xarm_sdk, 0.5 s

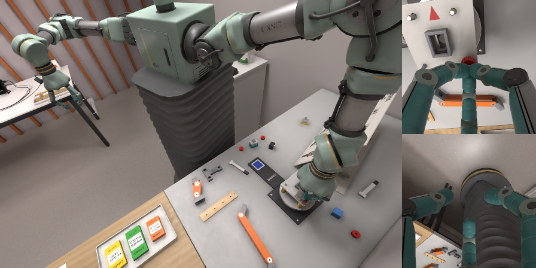R 398 -334 314, 0 0 -100, -100 0 0, 44, tips 0 -30 146, 26 15 146, -26 15 146. L 116 601 132, 0 0 -100, -14 99 0, 0, tips 0 9 145, 6 -3 144, -6 -3 144. Base. Camera 469 580 725, -44 -53 -72, -66 74 -14
right.set_servo_cartesian([397.6, -334.4, 314.3, -179.9, -0.1, -90.2])
right.set_gripper_position(264)
right.move_thumb(0.0, -29.9, 146.3)
right.move_index(26.0, 15.2, 146.2)
right.move_middle(-25.9, 15.3, 146.2)
left.set_servo_cartesian([115.6, 600.6, 132.2, -180.0, 0.0, -171.7])
left.set_gripper_position(0)
left.move_thumb(0.0, 8.6, 144.5)
left.move_index(6.4, -3.2, 144.1)
left.move_middle(-6.3, -3.2, 144.0)
base.move(0.0, 0.0, 0.0)

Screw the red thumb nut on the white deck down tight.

right.set_servo_cartesian([397.4, -334.5, 314.3, -179.9, 0.0, -90.2])
right.move_thumb(0.0, -30.6, 145.9)
right.move_index(26.2, 15.5, 146.3)
right.move_middle(-26.2, 15.5, 146.3)
left.set_servo_cartesian([116.0, 600.9, 130.7, -180.1, 0.0, -104.4])
left.move_thumb(0.0, -4.1, 137.0)
left.move_index(-10.0, 5.9, 132.1)
left.move_middle(10.2, 5.9, 132.1)
